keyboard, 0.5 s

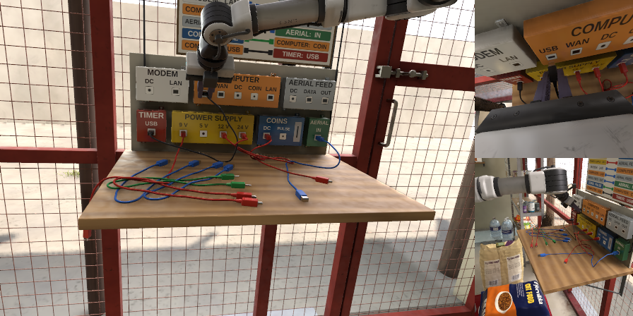R -83 47 822, -16 66 74, 98 1 21, 15. Base. Camera 231, 2 26 97, 100 -7 0

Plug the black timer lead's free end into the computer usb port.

> a1 r1 w12 x15
